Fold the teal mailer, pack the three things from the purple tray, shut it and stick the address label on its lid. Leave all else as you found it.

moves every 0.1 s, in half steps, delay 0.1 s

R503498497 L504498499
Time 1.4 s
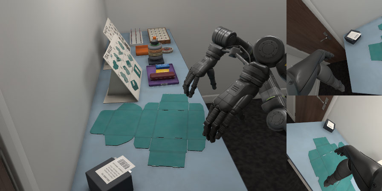C529 R549628483500600500408500461096t515488623i521606624m504606625r487607622l472604602e621621537 L546609395500600500592500539096t515512623i521394624m504394625r487393622l472396602e618597353

Lm500502500
Li498500500m500519499r500511501l500502501
R503496500 Li496500500m500544485r500542494l502524507
Li495500500m502554462r502563467l506554496
Lm502539457r503548448l507560467
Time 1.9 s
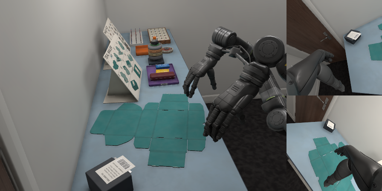C529 R549628483500600500408500461096t515488623i521606624m504606625r487607622l472604602e621621537 L546609395500600500592500539085t515512623i518395624m504430616r487426619l473413608e618597353

Li498500500m502515471l504536455
Lm501504488l501509467
Lm500501494l500499488
Lm500500496r500500495l501499495
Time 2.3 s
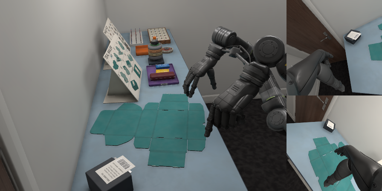C529 R549628483500600500408500461096t515488623i521606624m504606625r487607622l472604602e621621537 L546609395500600500592500539071t515512623i515395624m506456579r490460571l478462565e618597353

Ll501499496
Ri501500500r500489501l500498501 Lr500500498l501500498
Ri502500500m501500500r500458494l502476507 Lr500500499l500500499
Rm502500500r502437467l506446496
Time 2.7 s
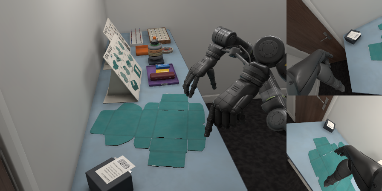C529 R549628483500600500408500461096t515488623i521606624m504606625r487604622l472604603e621621537 L546609395500600500592500539072t515512623i515394624m506456575r490460566l479461560e618597353

Rm502500500r503452448l507440467
Ri501500500l505464455
Rl501491467
Rl500501486
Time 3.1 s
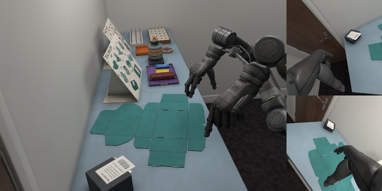C529 R549628483500600500408500461096t515488623i523605624m506606625r490540572l479537569e621621537 L546609395500600500592500539072t515512623i515394624m506456575r490460566l479461560e618597353

Rr500500498l500501496
Rr500501496l500501497 B499497498
Rr500500498 B497491494
Rr500500498 B494482488
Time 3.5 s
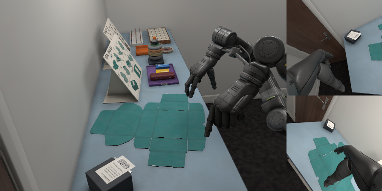C529 R549628484500600500408500461096t515488623i524605624m506606625r490540568l479539561e621621537 L546609395500600500592500539072t515512623i515394624m506456575r490460566l479461560e617597354

B490472481
B487463475
B485456470
B483450466
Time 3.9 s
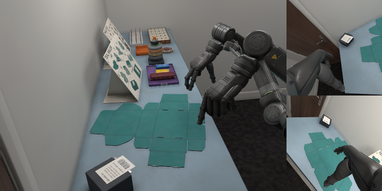C529 R552628505500600500406500467096t515488623i524605624m506606625r490540567l478539560e629621557 L544609417500600500594500533072t515512623i515394624m506456575r490460566l479461560e612597375

B480446463
L502498496 B479443461
B478442460
B479442460
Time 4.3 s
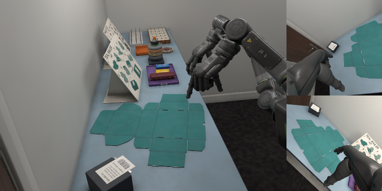C529 R561628543500600500403500478096t515488623i524605624m506606625r490540567l478539560e644621587 L543609457500600500597500522072t515512623i515394624m506456575r490460566l479461560e606597408

B479443461
B481446463
B482450466
B484456470
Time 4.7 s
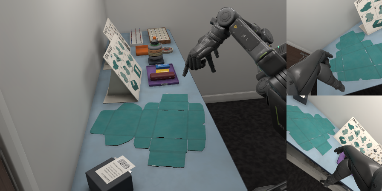C529 R574628576500600500401500488096t515488623i524605624m506606625r490540567l478539560e657621607 L546609492500600500599500512072t515512623i515394624m506456575r490460566l479461560e604597432

B487463475
B490471480
B493479486
B497489493
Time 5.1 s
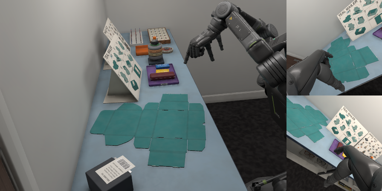C529 R586628602500600500400500496096t515488623i524605624m506606625r490540567l478539560e673621627 L552609520500600500600500504072t515512623i515394624m506456575r490460566l479461560e604597457

hold
hold
hold
hold
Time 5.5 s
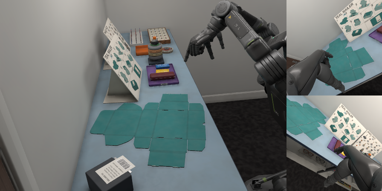C529 R587628604500600500400500497096t515488623i524605624m506606625r490540567l478539560e673621628 L552609522500600500600500503072t515512623i515394624m506456575r490460566l479461560e604597458

hold
R503498500
hold
hold
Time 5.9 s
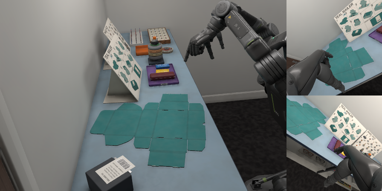C529 R587628605500600500400500497096t515488623i524605624m506606625r490540567l478539560e673621628 L552609523500600500600500503072t515512623i515394624m506456575r490460566l479461560e604597458

hold
hold
hold
R463524484474482509500 L474516472501510504500
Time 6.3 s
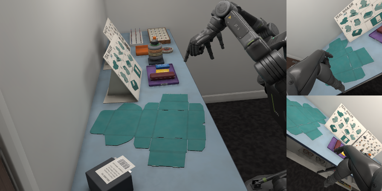C529 R587628604500600500400500497096t515488623i524605624m506606625r490540567l478539560e673621628 L552609523500600500600500503072t515512623i515394624m506456575r490460566l479461560e604597458

R424548467447464518500 L444536445504520507500
R398556449431454523500 L422550427506524511500
R398544436431454526500 L422550430506524511500
R420526434442462524500e411612524 L438538440503520510500
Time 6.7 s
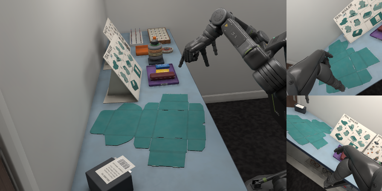C529 R572636596493593465404484476096t515488623i524605624m506606625r490540567l478539560e656645639 L541616513495600502599505491072t515512623i515394624m506456575r490460566l479461560e596604441

R439512439454468520500 L454530450502518509500
R453502446461474519500 L464524457502516509500e488526453
R459504453467480514500 L468522461502512506500
R469502466478488511500 L474518472503508503500
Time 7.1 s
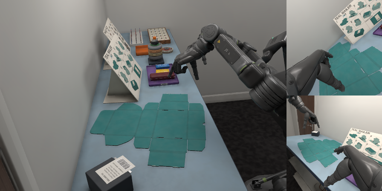C529 R560639584492577436415462465096t515488623i524605624m506606625r490540567l478539560e649650640 L531622504490599505597511479072t515512623i515394624m506456575r490460566l479461560e593610431

R478500477485492507500 L483512483501506502500
R485498479488494505500 L489506486503506503500
R488498479488494505500 L489506486
R487498477489494506500 L487506485501504502500
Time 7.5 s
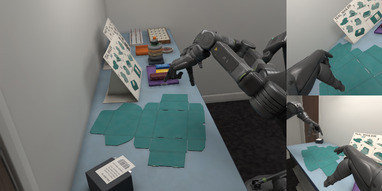C529 R555639579493569428418455464096t515488623i524605624m506606625r490540567l478539560e647646639 L527625501489599506596513475072t515512623i515394624m506456575r490460566l479461560e592613428

R485500479491492505500 L487508485500504503500
R485500479490492503500e479490497 L487508485500506503500
R487498477490494503500e476508499 L487508485
R485500476488494505500e472520500 L487506485503504503500
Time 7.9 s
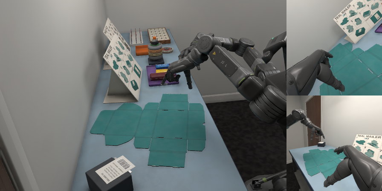C529 R552639575495564423422450463096t515488623i524605624m506606625r490540567l478539560e643644639 L524627498488599507595514472072t515512623i515394624m506456575r490460566l479461560e591615425

R487500477491494505500e470528501 L487508485503504503500
R484500477491494505500e469524500 L486508483503506503500
R481500477494494505500e465518498 L484510480500508503500
R478500474494494505500e462514495 L482512478500508503500
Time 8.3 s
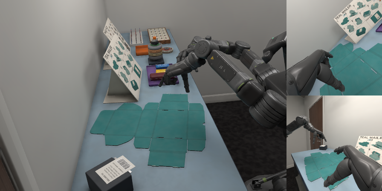C529 R549639571496559420424446463096t515488623i524605624m506606625r490540567l478539560e639648639 L521629496486599508594516470072t515512623i515394624m506456575r490460566l479461560e591617423

R477500472495494504500e462514495 L481512477503506503500
R479500471494494505500e461514493 L482512478503506503500
R479500471495494507500e464514491 L482512478503508503500
R476502471497496505500e460512489 L478512477501508504500e495512491
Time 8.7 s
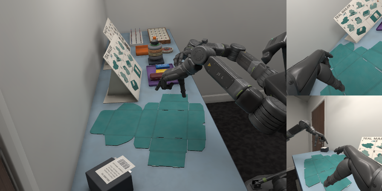C529 R544640566498557418428442462096t515488623i524605624m506606625r490540567l478539560e632651637 L517632492485598510592517465072t515512623i515394624m506456575r490460566l479461560e589621420

R453508456510496510500 L461526462502514506500
R426514442524498514500 L440536443503520510500
R407518434540502517500 L428546427506524511500
R405524438552508517500 L426550426505524512500
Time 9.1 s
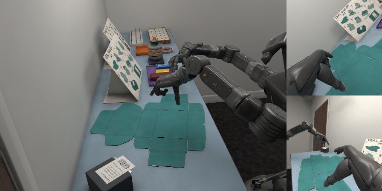C529 R532643557496563423433441455096t515488623i524605624m506606625r490540567l478539560e616647631 L507638484481597513587522455072t515512623i515394624m506456575r490460566l479461560e587630414

R403526442561510517500 L426548429505524512500
R406526445561510517500 L427546430505524512500
R408530448558510517500 L427546430505526512500
R412534453554510518500e432454414 L429550432505524512500e473536543
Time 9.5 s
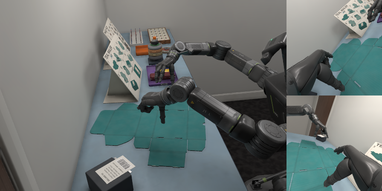C529 R515649548486585448436453440096t515488623i524605624m506606625r490540567l478539560e604637620 L494646472478596519578529444072t515512623i515394624m506456575r490460566l479461560e584639414

R429542467539508512500e448480434 L443554459502516509500
R449548482522506508500 L461556488
R463558496 L472562510
R469556500 L473556512
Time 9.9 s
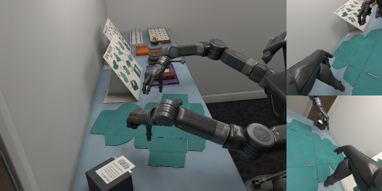C529 R498659542477594475436466431096t515488623i524605624m506606625r490540567l478539560e592633606 L480659464475594524569534436072t515512623i515394624m506456575r490460566l479461560e579646422

R480536501 L484538508
hold
hold
hold
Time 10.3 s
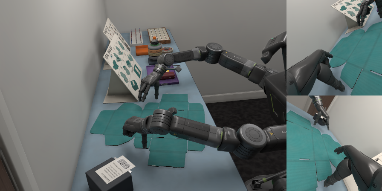C529 R494666542477594475436466431096t515488623i524605624m506606625r490540567l478539560e590635606 L477665465475594523569534436072t515512623i515394624m506456575r490460566l479461560e578648425

hold
R502500499
hold
L506496501
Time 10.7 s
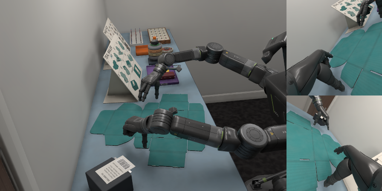C529 R495666542477594475436466431096t515488623i524605624m506606625r490540567l478539560e590636606 L477665465475594523569534436072t515512623i515394624m506456575r490460566l479461560e578648425

L508496501
hold
hold
hold
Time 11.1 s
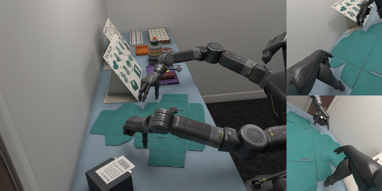C529 R495666542477594475436466431096t515488623i524605624m506606625r490540567l478539560e590636606 L477665465475594523569534436072t515512623i515394624m506456575r490460566l479461560e578649425

hold
R503500497 L504502499
R505506496 L506506498
R505510496 L507510496
R505510496 L509510498
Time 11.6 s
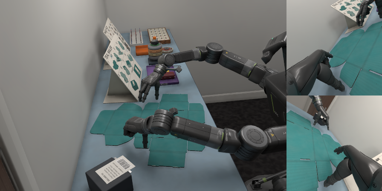C529 R495667542477594475436466432096t515488623i524605624m506606625r490540567l478539560e590636606 L478666465475594523569534436072t515512623i515394624m506456575r490460566l479461560e578650423

R505508496 L507510499
R503508497 L504508499
R503508497 L504508499
R502510499 L504508499
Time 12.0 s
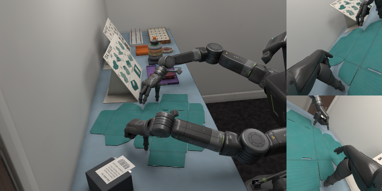C529 R495669542477594475436466431096t515488623i524605624m506606625r490540567l478539560e590637606 L478668465475594523569534436072t515512623i515394624m506456575r490460566l479461560e579651422

R503510500 L504510499
R503508500 L503508500
R502498499 L503496500
R502498499
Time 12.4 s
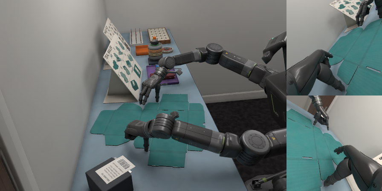C529 R495670541477594475436466431096t515488623i524605624m506606625r490540567l478539560e590637606 L478670465475594523569534436072t515512623i515394624m506456575r490460566l479461560e579652422

hold
hold
hold
L504496499
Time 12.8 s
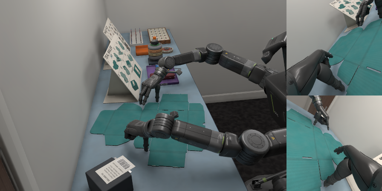C529 R495670541477594475436466431096t515488623i524605624m506606625r490540567l478539560e590637606 L478669465475594523569534436072t515512623i515394624m506456575r490460566l479461560e579652422

R506498498 L507496502
R515498493 L516496507501502502500
R527498488500498503500 L532496507
R534498488 L548498502
R539498491 L560498495
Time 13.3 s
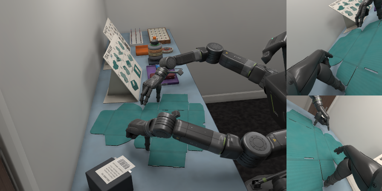C529 R498670540476594475437465431096t514488623i524605624m506606625r490540567l478539560e592636608 L482669466475594524568535436072t515512623i515394624m506456575r490460566l479461560e581654415

R542498491t502499500 L569498493
R545498494 L575498493
R546498493t503499500 L576498492e539502437
R546498493 L576500492
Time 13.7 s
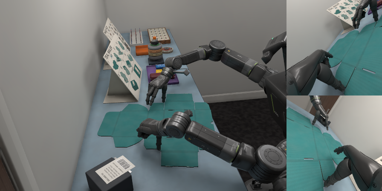C529 R505670539476594475437465431096t514488623i524605624m506606625r490540567l478539560e596634612 L493669465474594524568535436071t515512623i515394624m506456575r490460566l479461560e587656404

R546498493 L573498492
R546498493 L575498493
R546498493 L573498492t501501500
R546498493t501500500 L575498493
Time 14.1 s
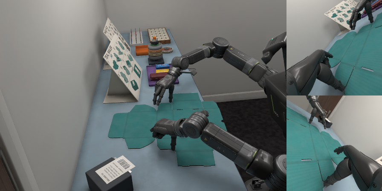C529 R514669537476594475437465431096t516487623i524605624m506606625r490540567l478539560e602631616 L509669463474594524568535436071t514512623i515394624m506456575r490460566l479461560e598656390

R546498493 L575498493e544496462
R543498493 L570498494
R540498495 L563498495t501500500
R533498496 L553500495
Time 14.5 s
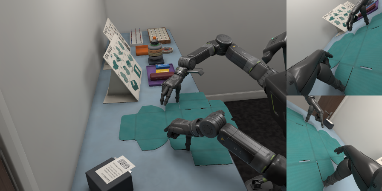C529 R522669536476594475437465431096t516488623i524605624m506606625r490540567l478539560e606629618 L521669462474594524568535436072t515512623i515394624m506456575r490460566l479461560e605656384

R526498497 L543498496
R519494498503500497500t500499500 L529492497497500497500
R506484501506500495500 L510482497495500494500
R496474501513500487500t499500500 L497474497487502487500
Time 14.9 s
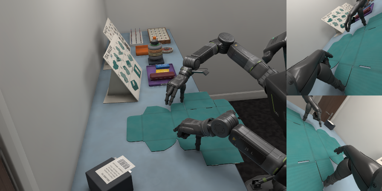C529 R527669536477594476436466431096t516488623i524605624m506606625r490540567l478539560e608627619 L530669461475594523569534436071t515512623i515394624m506456575r490460566l479461560e609655380

R487472500520498481500 L489472499481504480500
R490478498522496479500 L490478503479504478500
R496486498
L501494502495500494500
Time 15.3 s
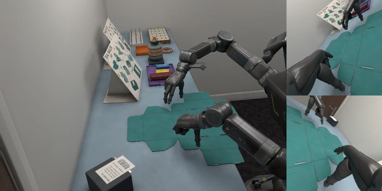C529 R526665536489599487434483427096t515488623i524605624m506606625r490540567l478539560e604622613 L528665460488598512570518431072t516512623i515394624m506456575r490460566l479461560e602650386

hold
R504496499501500502500
hold
hold
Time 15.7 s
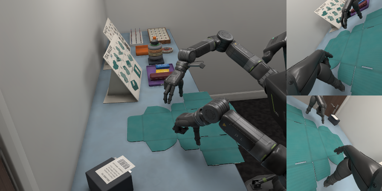C529 R526665536489599488434484426096t515488623i524605624m506606625r490540567l478539560e604622613 L529664460489599511571516431072t516512623i515394624m506456575r490460566l479461560e602650387

hold
hold
L502496499
R503496500
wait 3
R503496500 L501498502
R503494500 L501500502
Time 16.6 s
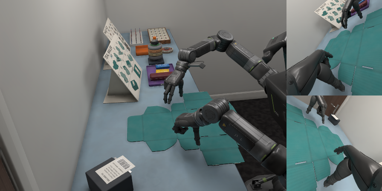C529 R526664536489599488434484426096t515488623i524605624m506606625r490540567l478539560e604622613 L528664460489599511571516431072t516512623i515394624m506456575r490460566l479461560e602650387

R503490500 Le503492500
R503486500
R504480499e502480493 Le507486499
R504480499e502476493 Le507488502
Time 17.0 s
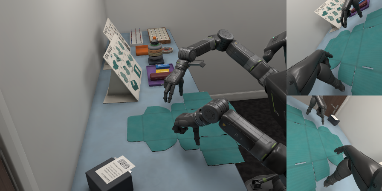C529 R526663536489599488435484426096t515488623i524605624m506606625r490540567l478539560e604621613 L528664460489599511571516431072t516512623i515394624m506456575r490460566l479461560e602648387

R503474500e502472493 Le510482502
R504474502e502474493 L502502499e510482502
R503472500e504470492 Le510482502
R500466500e504466492 L500502500e510480502
